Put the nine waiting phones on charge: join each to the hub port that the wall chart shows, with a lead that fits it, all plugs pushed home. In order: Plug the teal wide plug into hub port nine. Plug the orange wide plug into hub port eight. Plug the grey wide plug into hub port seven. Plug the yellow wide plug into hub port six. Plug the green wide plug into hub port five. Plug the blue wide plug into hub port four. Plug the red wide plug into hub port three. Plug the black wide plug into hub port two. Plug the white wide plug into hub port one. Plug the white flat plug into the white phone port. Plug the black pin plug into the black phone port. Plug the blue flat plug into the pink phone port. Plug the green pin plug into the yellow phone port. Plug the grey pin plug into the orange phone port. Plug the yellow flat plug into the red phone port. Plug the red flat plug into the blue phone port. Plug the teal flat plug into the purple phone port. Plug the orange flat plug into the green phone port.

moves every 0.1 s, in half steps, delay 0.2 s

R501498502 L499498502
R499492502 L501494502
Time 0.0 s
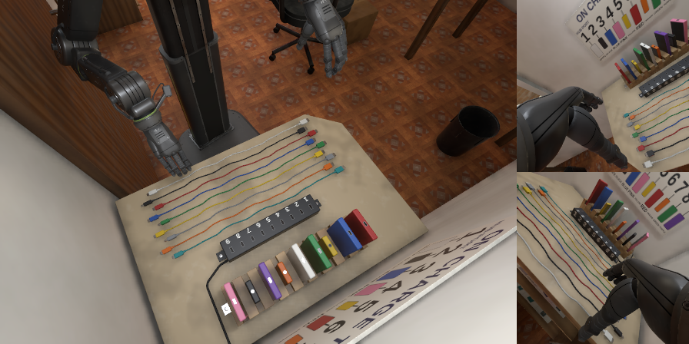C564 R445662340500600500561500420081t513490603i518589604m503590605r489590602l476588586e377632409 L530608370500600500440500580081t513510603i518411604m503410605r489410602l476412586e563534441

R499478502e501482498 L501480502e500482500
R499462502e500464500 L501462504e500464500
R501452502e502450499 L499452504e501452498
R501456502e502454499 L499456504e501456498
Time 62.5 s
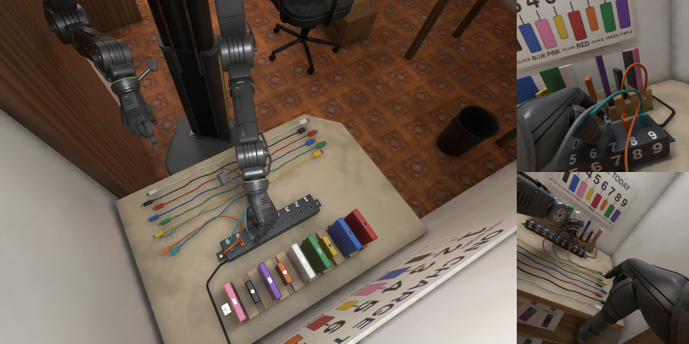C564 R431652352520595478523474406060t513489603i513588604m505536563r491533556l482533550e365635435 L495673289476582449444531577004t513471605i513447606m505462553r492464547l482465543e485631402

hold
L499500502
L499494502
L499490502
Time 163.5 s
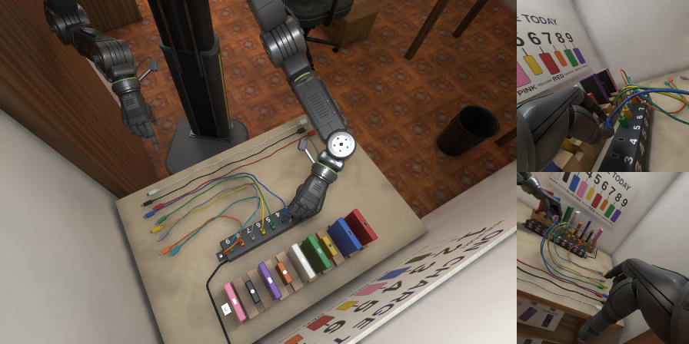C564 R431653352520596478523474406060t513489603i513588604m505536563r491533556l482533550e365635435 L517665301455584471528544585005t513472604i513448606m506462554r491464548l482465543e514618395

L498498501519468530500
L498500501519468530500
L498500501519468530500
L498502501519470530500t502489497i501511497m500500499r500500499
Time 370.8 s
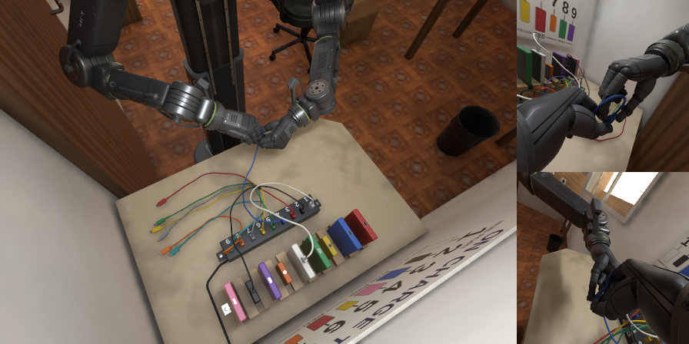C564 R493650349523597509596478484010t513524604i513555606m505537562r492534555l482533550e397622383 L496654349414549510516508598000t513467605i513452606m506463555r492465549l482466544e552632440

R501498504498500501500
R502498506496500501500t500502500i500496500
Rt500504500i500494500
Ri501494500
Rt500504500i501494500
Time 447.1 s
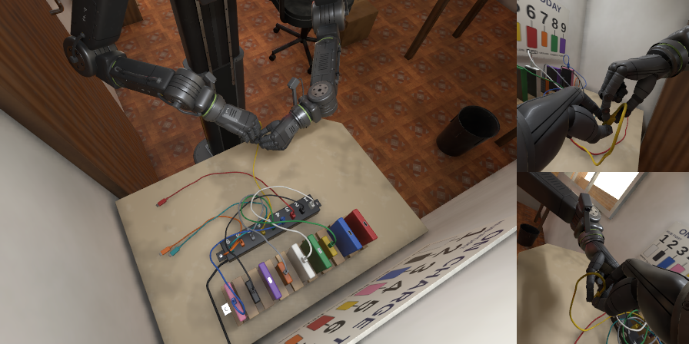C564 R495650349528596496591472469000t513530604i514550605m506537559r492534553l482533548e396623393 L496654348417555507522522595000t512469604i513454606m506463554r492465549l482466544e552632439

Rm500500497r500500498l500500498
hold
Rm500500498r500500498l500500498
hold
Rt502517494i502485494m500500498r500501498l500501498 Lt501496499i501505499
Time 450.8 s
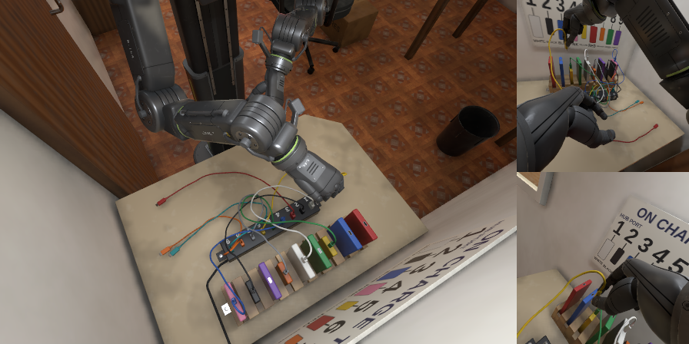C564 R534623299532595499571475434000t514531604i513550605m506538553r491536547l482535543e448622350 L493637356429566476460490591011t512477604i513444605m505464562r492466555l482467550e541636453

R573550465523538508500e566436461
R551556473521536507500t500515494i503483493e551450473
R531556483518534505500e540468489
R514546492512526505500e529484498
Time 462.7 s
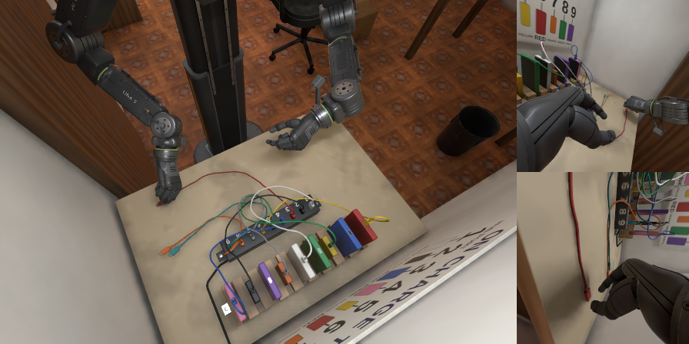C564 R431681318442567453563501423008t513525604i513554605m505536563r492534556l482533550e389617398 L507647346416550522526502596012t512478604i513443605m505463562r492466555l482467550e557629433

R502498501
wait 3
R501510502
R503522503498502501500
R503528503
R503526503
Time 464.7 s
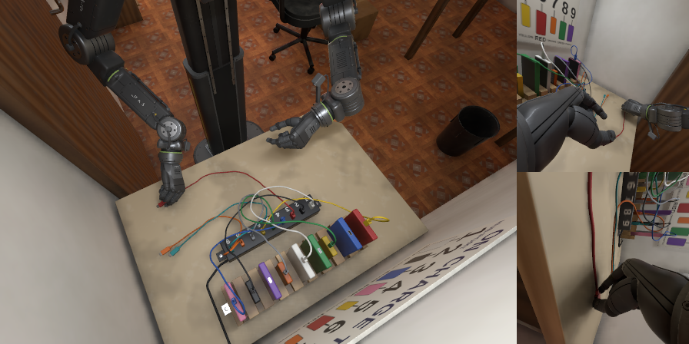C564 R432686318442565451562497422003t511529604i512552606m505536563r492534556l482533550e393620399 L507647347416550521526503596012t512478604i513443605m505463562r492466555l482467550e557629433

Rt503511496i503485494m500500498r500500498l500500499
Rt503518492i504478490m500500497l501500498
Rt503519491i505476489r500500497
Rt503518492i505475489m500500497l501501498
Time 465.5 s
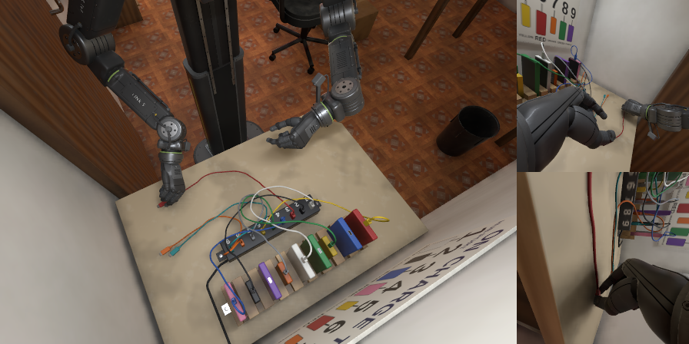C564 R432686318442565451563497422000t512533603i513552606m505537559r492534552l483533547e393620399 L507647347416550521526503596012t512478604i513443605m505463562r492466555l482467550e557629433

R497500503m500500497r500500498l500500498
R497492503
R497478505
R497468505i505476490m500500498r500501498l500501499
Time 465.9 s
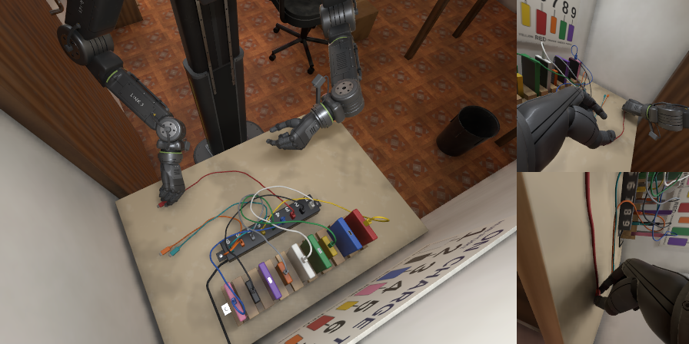C564 R432686318442566452563498422000t512533603i513552606m505537556r492534550l482533545e392620399 L507647346416550522526503596012t512478604i513443605m505463562r492466555l482467550e557629433

R499470504t502513496i503483494m500501498
Rt502508498i502489497
Rt502509497r500501499l500501499
Rt502511496
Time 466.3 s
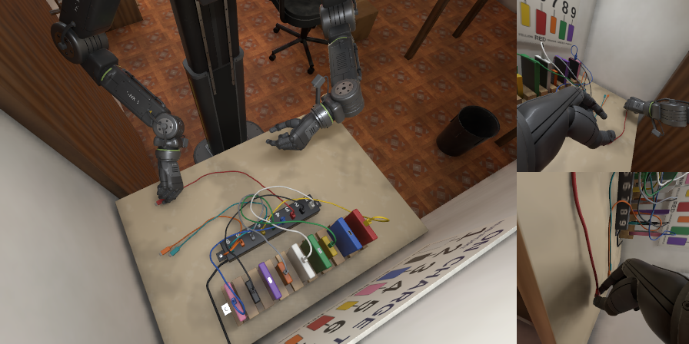C564 R432682318442567453563500422000t512531604i513550606m505537553r492534548l482534543e390618399 L507647346416550522526503596012t512478604i513443605m505463562r492466555l482467550e557629433

hold
hold
R512482497505504496500
R527464492513508494500
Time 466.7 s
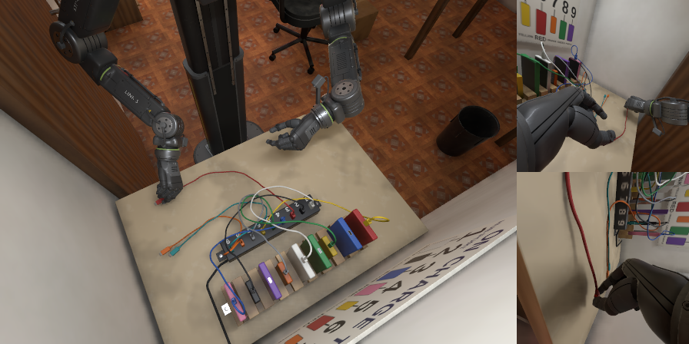C564 R432681318442567453563500422001t512531604i513550606m505538553r492535547l482535542e390618399 L507647346416550522526502596012t512478604i513443605m505463562r492466555l482467550e557629433

R549448490521510488500
R567446496530510481500e516512454
R580450503535508476500e521516450
R583454508536506473500t502512496i502487495r499501500
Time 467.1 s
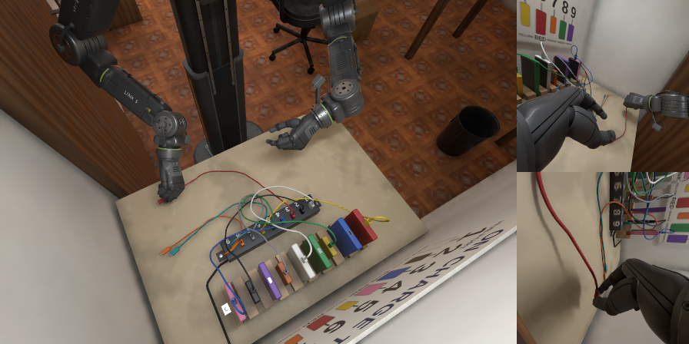C564 R435677317442571460560503420001t512531604i513550606m505538553r492535547l482535542e390618396 L507647346416550522526502596012t512478604i513443605m505463562r492466555l482467550e557629433

R580458513536500471500t502514495i502485494
R576462518533496470500t502517493i502483493
R570466522533490468500t503519492i503482492
R567468525531488469500t503521491i504480491
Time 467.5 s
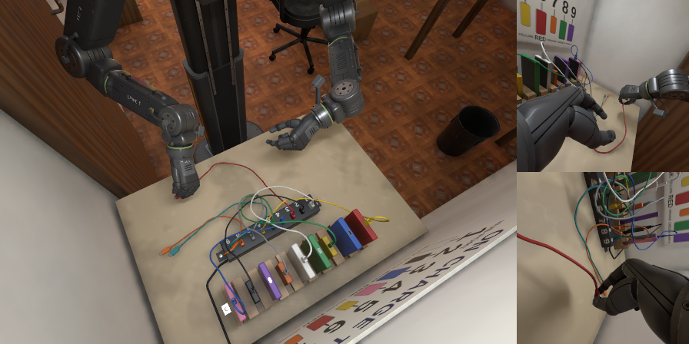C564 R449669318453585477558510419000t512531604i513550606m505538553r491536547l482535542e394621389 L507647346416550522526502596012t512478604i513443605m505463562r492466555l482467550e557629433

R564470528528484467500i504479491
R562472530528482467500
R559472531526480466500
R557474532526478466500
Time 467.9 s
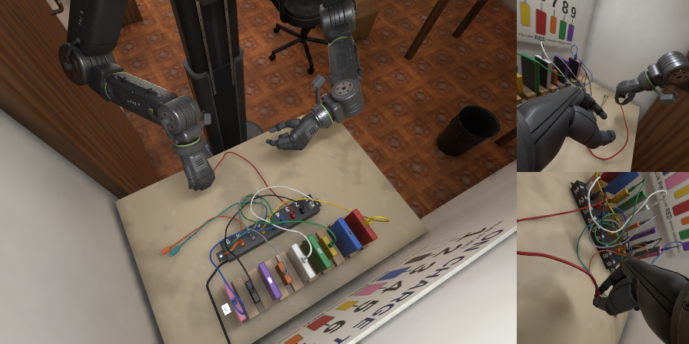C564 R461664322470595491565513425000t512531604i513550606m505538553r491536547l482535542e396622384 L507647346416550522526502596012t512478604i513443605m505463562r492466555l482467550e557629433

R555476532524478466500
R553478533524476466500
R550478532524476466500
R548478532524476466500
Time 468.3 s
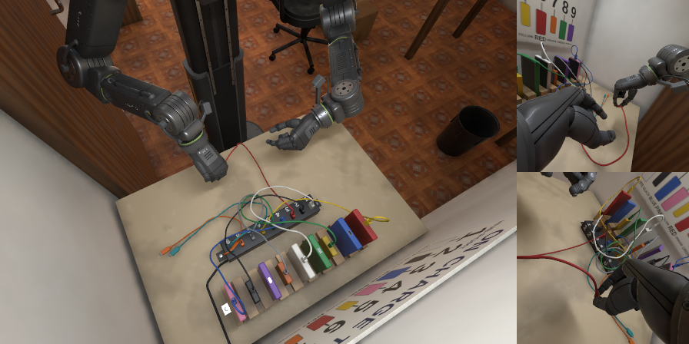C564 R472660327489599503576510436000t512531604i513550606m505538553r491536547l482535542e396621381 L507647346416550522526502596012t512478604i513443605m505463562r492466555l482467550e557629433

R547480533523478464500
R545480533521478465500
R543482534522478467500
R541482534524476466500
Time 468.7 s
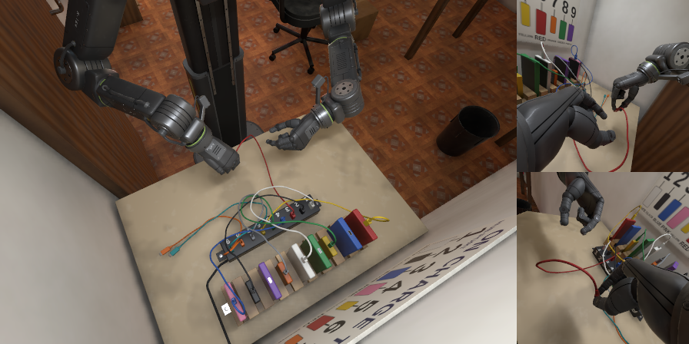C564 R481656333507598516586503448000t512531604i513550606m505538553r491536547l482535542e396621378 L507647346416550522526502596012t512478604i513443605m505463562r492466555l482467550e557629433

R536486533524476468500
R534486534524476466500
R528488534524478468500
R522490535524478468500t504521491 L499500504498498501500
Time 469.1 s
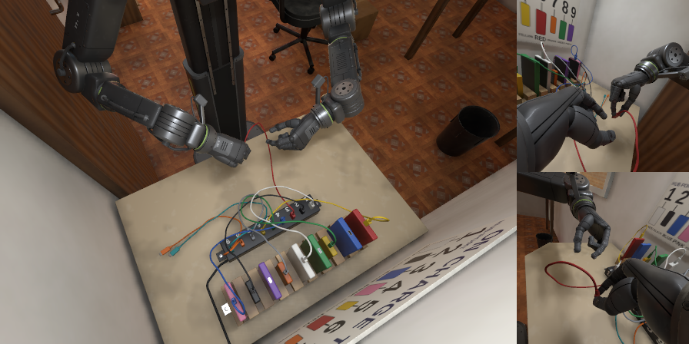C564 R489653339522593531591491461000t512531604i513550606m505538553r491536547l482535542e397621376 L507647346416550522526502596012t512478604i513443605m505463562r492466555l482467550e557629433

R512492536525476470500 L486510510494492500500
R503494534523478471500t503516494i502485495 L473520514492488500500
R499496525517484479500t502510496i501491497r500500499 L463526517492490500500
L460524513494494502500
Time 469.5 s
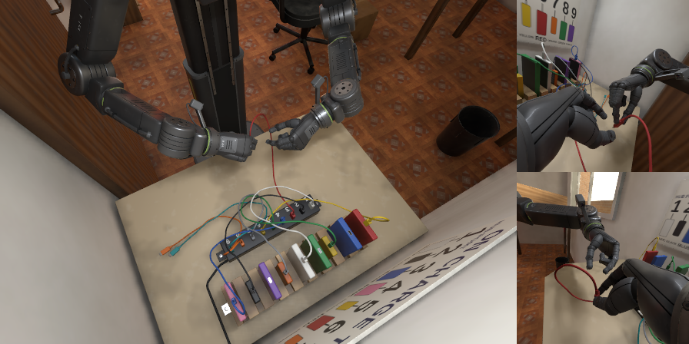C564 R493651345533582547594479471000t512531604i513550606m505538553r491536547l482535542e399622375 L507647346416550520525504597012t512478604i513443605m505463562r492466555l482467550e556629434

Ri502489497 L472516510
hold
hold
hold
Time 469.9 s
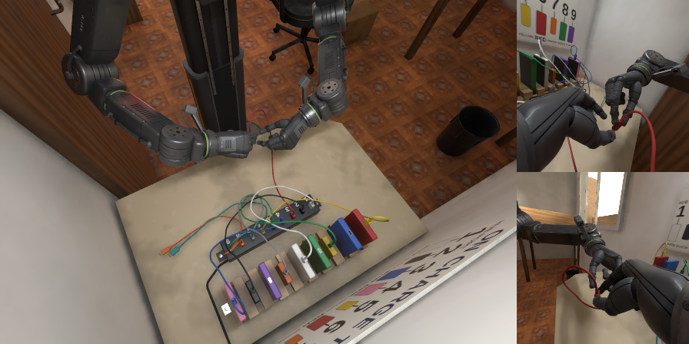C564 R493651348537575555593472476000t513532604i513551606m505538553r491536547l482535542e400623376 L501651348415550514520507598012t512478604i513443605m505463562r492466555l482467550e552632438

hold
hold
hold
L501500502
hold
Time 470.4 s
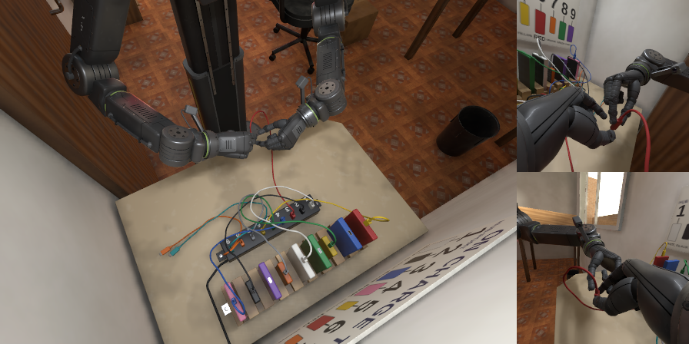C564 R493651348536575555593472476000t513532604i513551606m505538553r491536547l482535542e400623376 L500652348415550514520507598012t512478604i513443605m505463562r492466555l482467550e552632438

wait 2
L488506503498498509500t501499500i500501500
R499498504 L479512506495498518500e481508505
L472516506495498520500t500499500e481506505
L475514507496498516500e490504503
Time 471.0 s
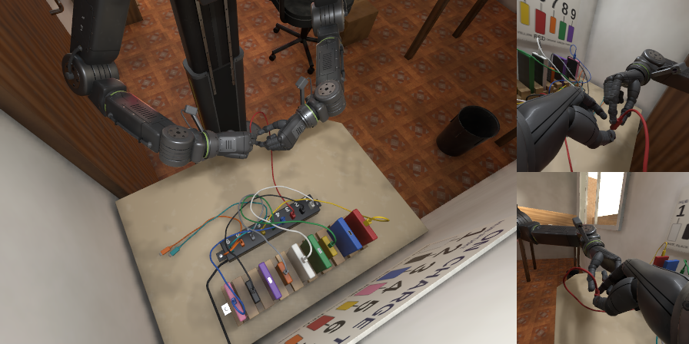C564 R493651348536575555593472476000t513532604i513551606m505538553r491536547l482535542e400623376 L499652348414548513520508598012t513478604i513444605m505463562r492466555l482467550e551632438

L483508505498498509500e496502501
hold
L499500502
Lt500498500i500503500
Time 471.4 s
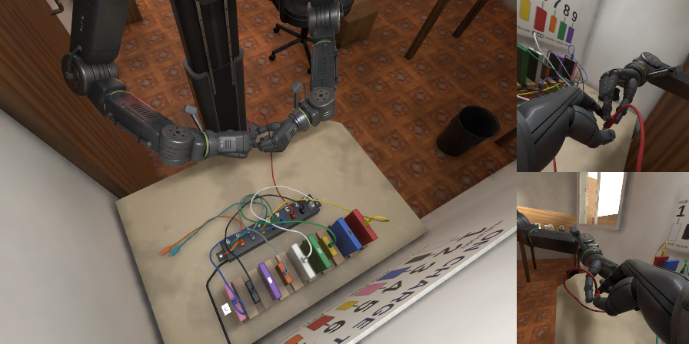C564 R493651348536575555593472476000t513532604i513551606m505538553r491536547l482535542e400623376 L495654348409541512518512598011t513477604i513444605m505463562r492466555l482467550e549633439

Lt500495500i500505500
Li500505500
Lt500495500i500506500
Lt500496500i501506500
Lt500496500i501506500
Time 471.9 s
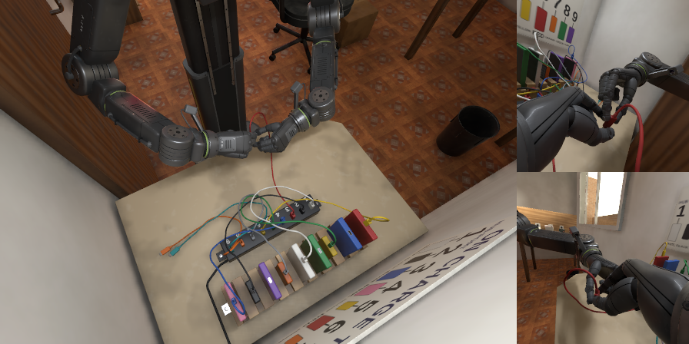C564 R493651348536575555593472476000t513532604i513551606m505538553r491536547l482535542e400623376 L495654348409541511518512598005t513473604i513448606m505463562r492466555l482467550e549633439

Lt500495500i501506500
Lt500497499i500504499
Lt501493497i501508496m500500498r499499498l500500498
Lt501492497m500500497r500500497
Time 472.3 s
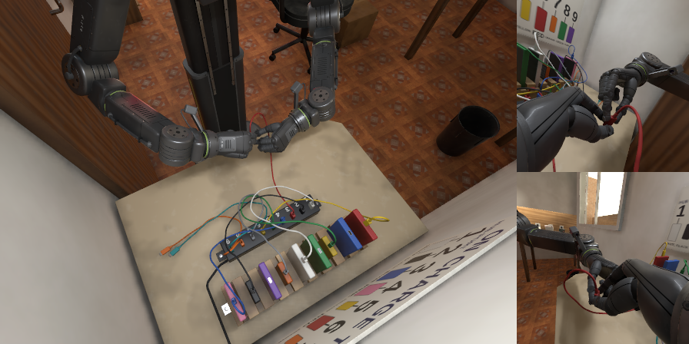C564 R493651348536575555593472476000t513532604i513551606m505538553r491536547l482535542e400623376 L495654348409541511518512598000t513470605i514453606m505463562r492466555l482467550e549633439

Lt501488497i502509497l500500498
Lt501489497m500500497r500500498l500500498
Li502510497r500500498l500500498
hold
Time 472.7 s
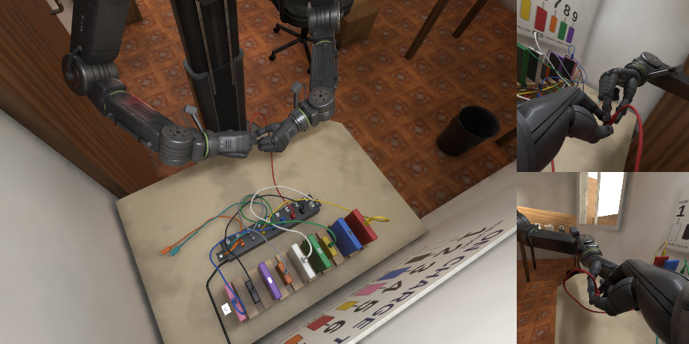C564 R493651348536575555593472476000t513532604i513551606m505538553r491536547l482535542e400623376 L495654348409541511518512598000t513469604i514454606m505463560r492466553l482467548e549633439

Lt501491497i501511496m500500497r500500498l500500498
hold
hold
Rt500505498i500494498
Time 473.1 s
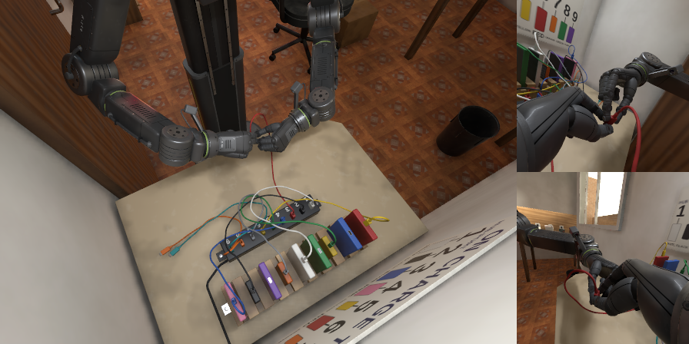C564 R493651348536575555593472476000t513532604i513551606m505538553r491536547l482535542e400623376 L495654348409541511518512598000t513469605i514454606m505463557r492466551l482467546e549633439

Rt501500500i500499500 Lm500499499r500499499l500499499
Rt500499500i500501500
Rt500499500i500502500
Rt500498500i500502500
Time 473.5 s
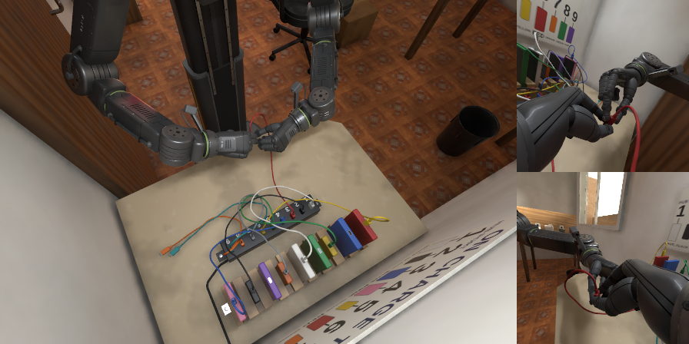C564 R493651348536575555593472476001t513531604i513552606m505538553r491536547l482535542e400623376 L495654348409541511518512598000t513469605i514454606m505463555r492466549l482466545e549633439

Rt500497500i500503500 Lr499499499
Rt500494500i500504499m500499503r500499503l500498502
Rt500496500i500502499m500498504l500498504
Rm500499506r500498506
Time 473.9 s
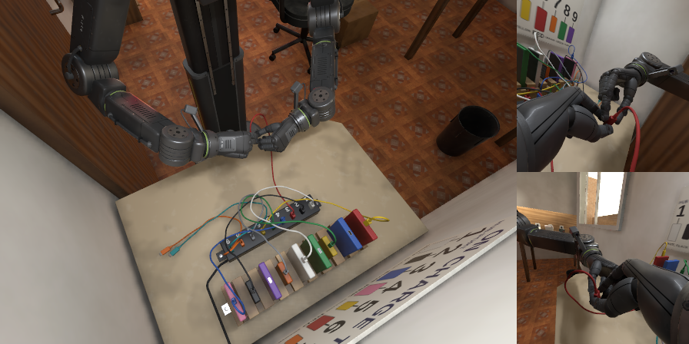C564 R493651348536575555593472476005t513528604i513554607m505538553r491536547l482535542e400623376 L495654348409541511518512598000t512469605i514454606m505462554r492465549l482466544e549633439

Rt500499501i500499500r500499503l501500505
R501498504493500504500m500500503
R502498506482502509500m500500502r500500502l501500503
R502496508471504514500m500500502
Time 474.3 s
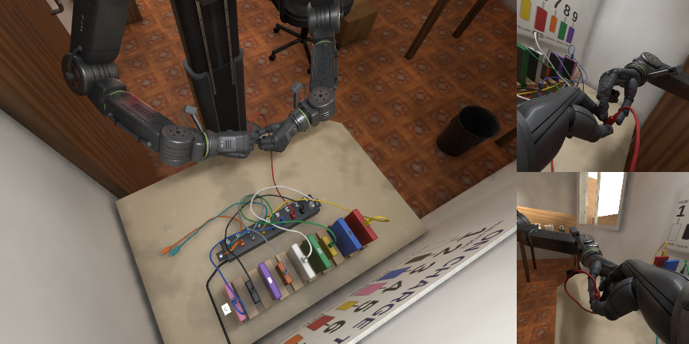C564 R493651348536575555593472476009t513524604i513556606m505536558r491534552l482533547e400623376 L495654348409541511518512598000t512469605i514454606m505462554r491465548l482466544e549633439

R503494510465506516500m500500502
R503494512464506518500m500500502r500500502
R503494512464506518500
R505494509464504518500m500501501
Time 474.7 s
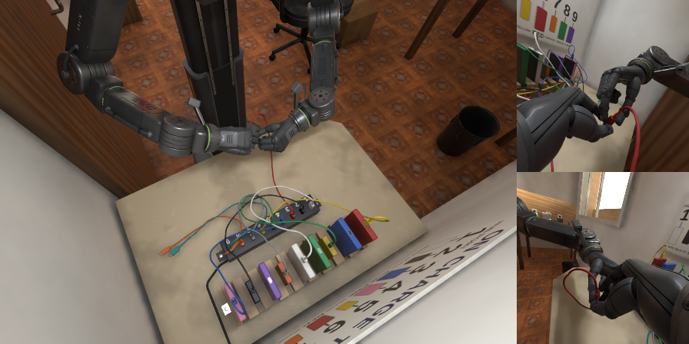C564 R493651348532584544594476478009t513524605i513556606m505536561r491534554l482533550e397621376 L495654348409541511518512598000t512469605i514454606m505462554r491465548l482466544e549633439

R505494509463504517500
R503494510463504517500
R503494510463506517500e511512524
R503496510469506515500
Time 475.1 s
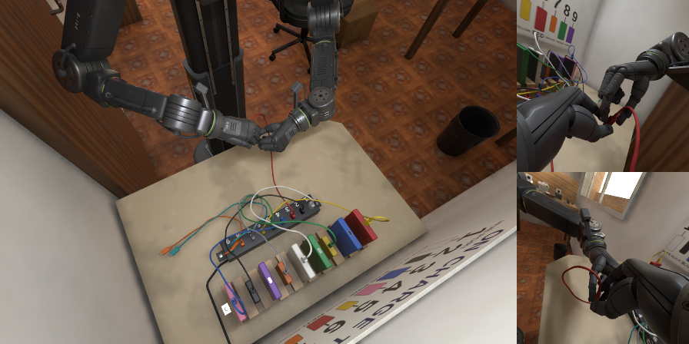C564 R493650349523594524596482480010t513524605i513556606m505537562r491534555l482533550e396621377 L495654348409541511518512598000t512469605i514454606m505462554r491465548l482466544e549633439

hold
Lt502490497
R501498502
hold
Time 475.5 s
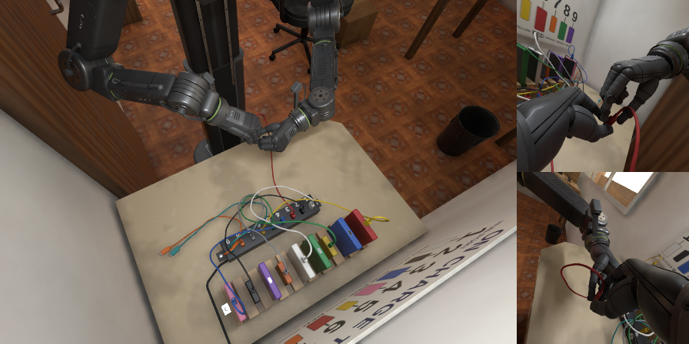C564 R493650349515599506597486479010t513524605i513555606m505537562r491534555l482533550e398622380 L495654348409541511518512598000t512469605i514454606m505462554r491465548l482466544e549633439

hold
R501498502498498501500
R501496502t500504500i500496500
Rt499506500i500494500
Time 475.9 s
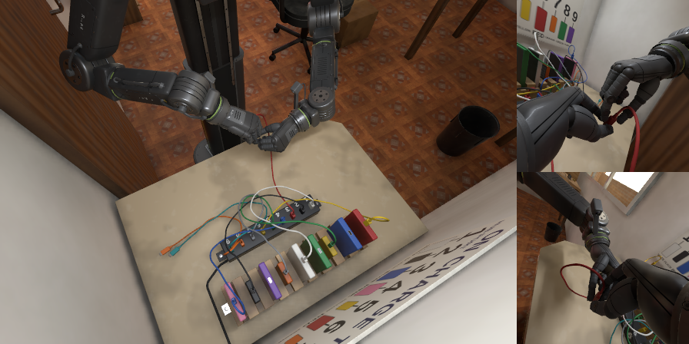C564 R494650349515599505597487479010t513524605i513555606m505537562r491534555l482533550e398622380 L495654348409541511518512598000t513469605i514454606m505462554r491465548l482466544e549633439

R501496502498500501500i500493500
Rt500506500i501493500
Rt501503499i501495499
Rt501510497i502490496m500500499r500500499l500500499
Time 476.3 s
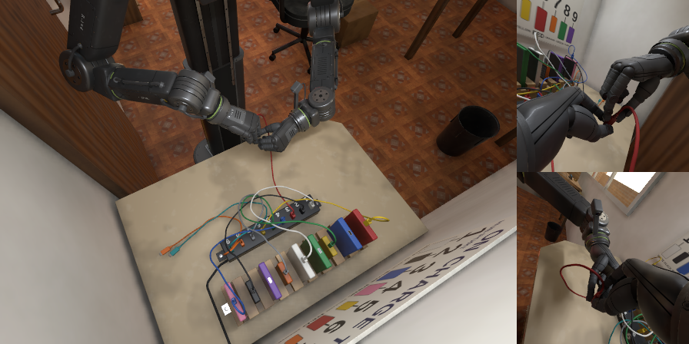C564 R494649349514599504597487480003t512528605i513551606m505537562r491534555l482533550e398622380 L495654348409541511518512598000t513469605i514454606m505462554r491465548l482466544e549633439

R499500502t502516494i503484493m500500497r500500497l500500498
Rt502518493i503483493
Rt502518493i502483493m500500497l501500498
Rm500500497r500500498l501501498
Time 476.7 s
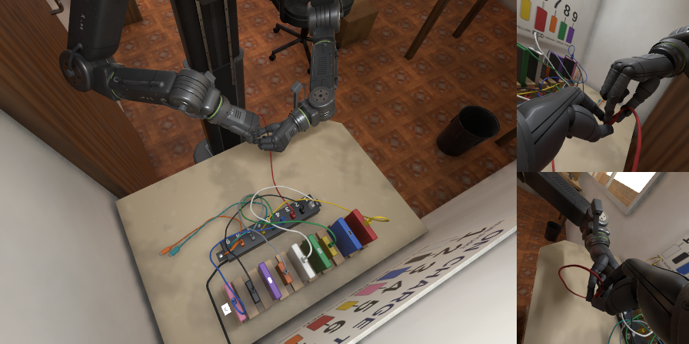C564 R494649349514599504597487480001t513529605i515549606m505537560r492534553l482533548e398622380 L495654348409541511518512598000t513469605i514454606m505462554r491465548l482466544e549633439

Ri500482492r500500498
Rm500500497r500500498l500500498
hold
Rm500500498r500500498l500500498
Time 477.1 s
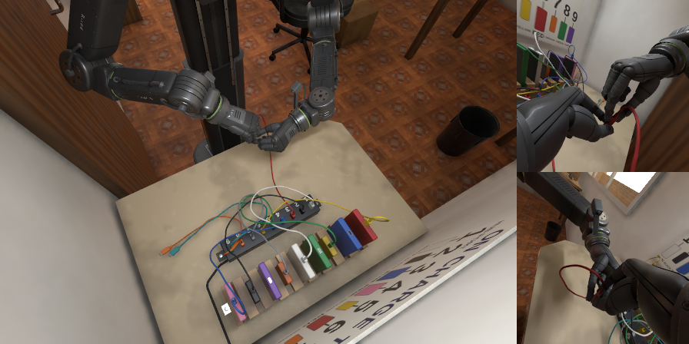C564 R493649349514599504597487480000t513530605i514549606m505537557r492534551l483534546e398622380 L495654348409541511518512598000t513469605i514454606m505462554r491465548l482466544e549633439

Rm500500498r500501498
hold
hold
Rt503518493i503481492m500501498r500501499l500501499 Lt501494498i500506498
Lt500499500i500501500
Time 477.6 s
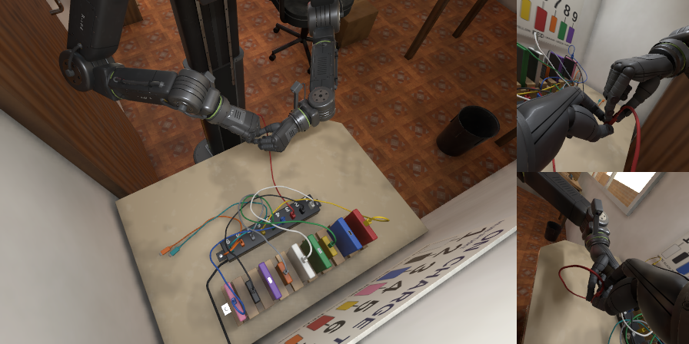C564 R493649349514599504597487480000t513530605i514549606m505537554r492534549l482534544e398622380 L495654348409541511518512598000t513469605i514454606m505462554r491465548l482466544e549633439

Lt500501500i500499500
Lt500502500i500499500
Rr500501499l500501499 Lt500502500i500498500
Lt500502500i500496500
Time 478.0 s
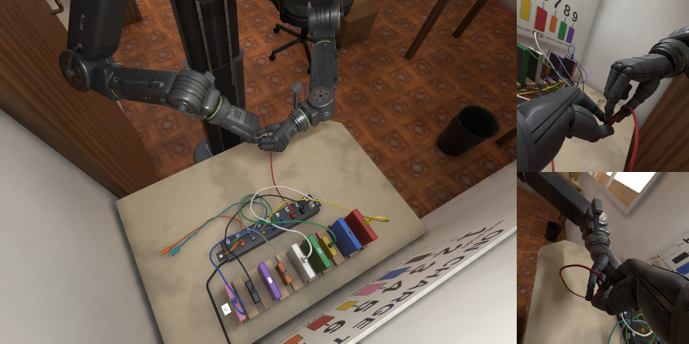C564 R493649349514599504597487480001t513530605i513549606m505538552r492535548l482535543e398622380 L495654348409541511518512598000t513471605i514454606m505462554r491465548l482466544e549633439

Lt500506500i499487500m500501502r500500501l500500501
Lt500506499i499486497m500501504r500501504l500501503
Lt500503499i499491497m500500505r500501503
Li499498499l500500503
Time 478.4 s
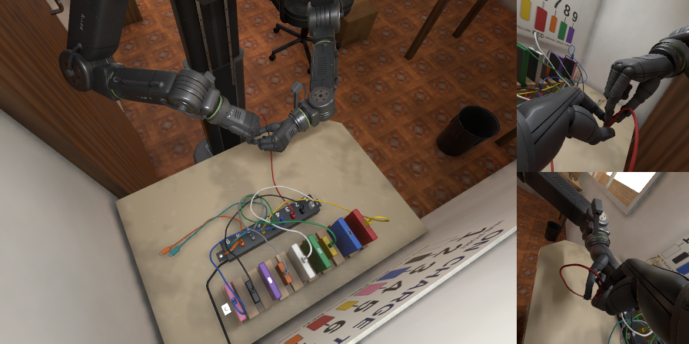C564 R493649349514599504597487480001t513530605i513549606m505538552r492536547l482535542e398622380 L495654348409541511518512598008t513475605i513448607m505463556r491465549l482466545e549633439

L505496503m500500502r500500502l500500501
L517488501m500500502l500500501
L534474501502496499500i500502500l501500501
L552456502503492497500m500500502r500500502
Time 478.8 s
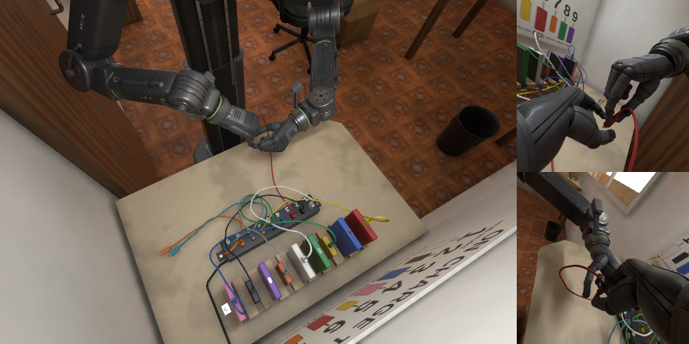C564 R493649349514599504597487480001t513530605i513549606m505538552r492536547l482535542e398622380 L496654348409541511518512598012t513477604i512443605m505463560r491466552l481466548e549633439

R500490500500502500500 L564438505505486495500l501500501
R500472492497506497500 L569424508506482492500
R503450474494512493500 L565420509508480492500m500500501r500500501
R518434451492520488500 L557426509508480492500l500501501
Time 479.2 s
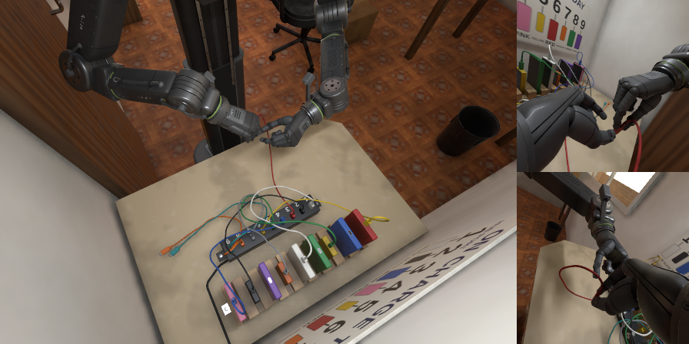C564 R493649349514599504597487480001t513530605i513549606m505538552r492536547l482535542e398622380 L504647348410543507513509599011t513477604i512444605m505463562r491466554l482466549e554631441

R538430429491526484500 L539438512509480489500
R557434414493530481500 L505454519511476489500
R569440404493532481500 L474468526513472486500
R574446402493532483500 L455476531515468486500
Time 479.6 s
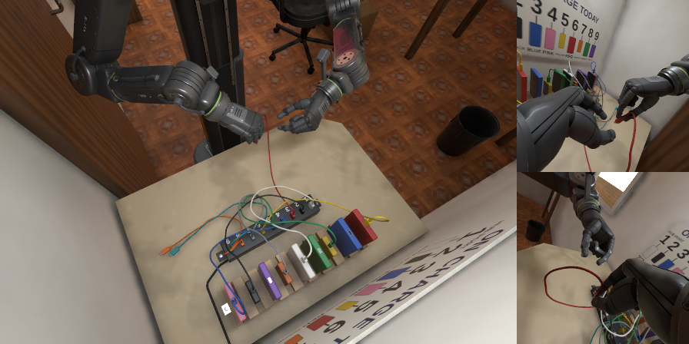C564 R497638340521598498593479469001t513530605i513549606m505538552r492536547l482535542e401624377 L513635349412548499501504600011t513477604i513444605m505463562r491466555l482467550e563628445

R578450401496532485500e613528458 L447480532514466484500
R581454403498532486500 L444486530514464484500
R585456402501532489500 L441494525514464484500
R587460401506530492500 L439508521515466486500
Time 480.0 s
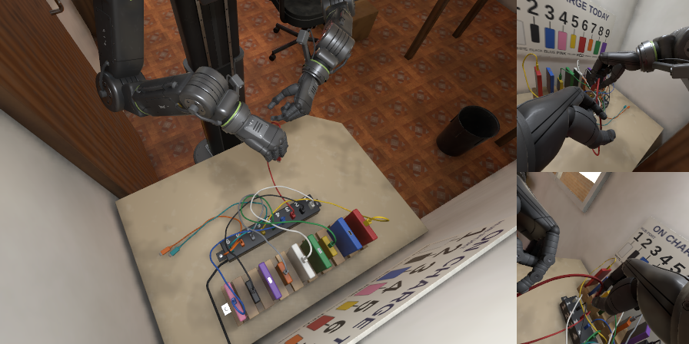C564 R510629322529595490583470454001t513530605i513549606m505538552r492536547l482535542e417629369 L506631353418557488482496598011t513477604i513444605m505463562r491466555l482467550e560630450

R590462400510528497500 L442520514513470488500
R593464401515528502500 L448530506508480492500
R595468401518526505500e611438415 L461532501504488493500
R595476403523528508500e597416402 L479522500
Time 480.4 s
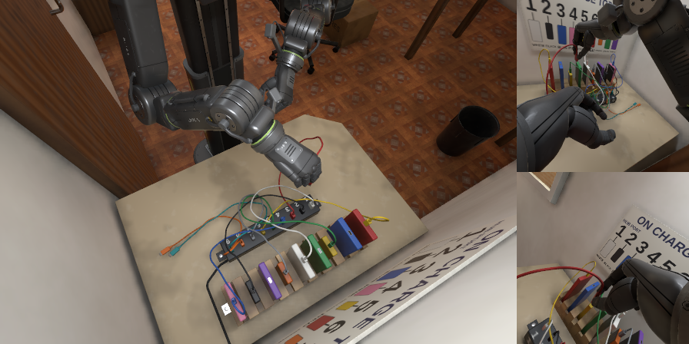C564 R525623305531595490573470439001t513530605i513549606m505538552r492536547l482535542e438628359 L497633356427564478463490593011t513477604i513444605m505463562r491466555l482467550e545635453

R591492408526528511500t501519493e581404403
R577518420530532510500e570408422 L499504502500500500500
R560546440528534511500e556426447
R538570465525534508500e535452469
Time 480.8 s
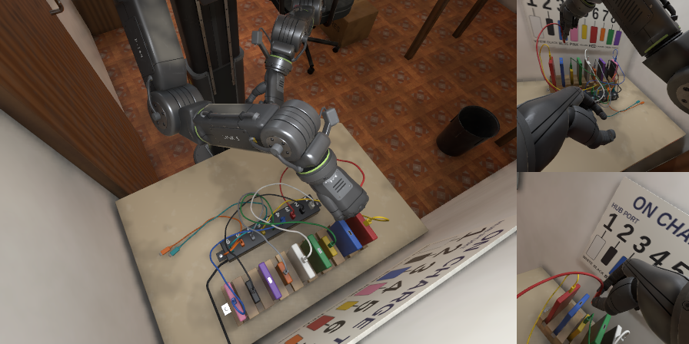C564 R540620288525597500564484425001t513530605i513549606m505538552r492536547l482535542e455616344 L493637356429566476460490591011t513477604i513444605m505463562r491466555l482467550e538636454

R520582488519530507500e516474483
R502578501514524504500e500492494 L497498503
R496564507509516502500e498502501
R495536505504510501500
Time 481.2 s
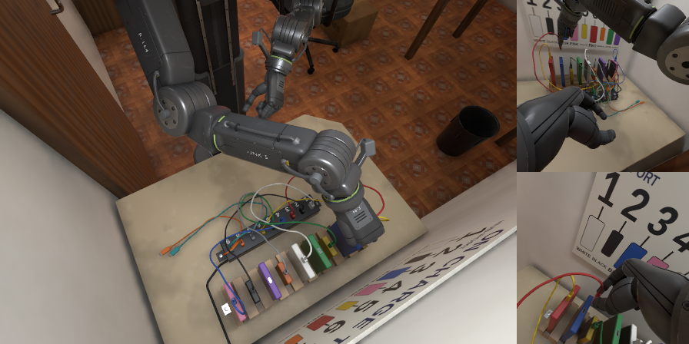C564 R547632282521597510549498413001t511530605i513549606m505538552r492536547l482535542e463606337 L493637356429566476460490591011t513477604i513444605m505463562r491466555l482467550e538636454

R497516505t504519493
hold
hold
hold
